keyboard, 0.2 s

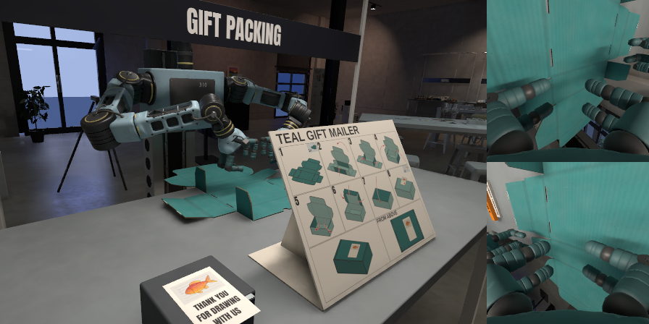R 14 259 929, 45 82 36, -65 57 -50, 39, tips 19 -28 112, 19 27 112, -19 27 111, -19 -27 111. L 101 278 1048, -51 75 -41, -60 -66 -46, 39, tips 19 27 112, 19 -28 112, -19 -27 112, -19 27 112. Base. Camera 349, 1 26 97, 100 -3 0

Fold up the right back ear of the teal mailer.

R> d32 f26 w8 x1 L> d11 f15 w34 k2 j1
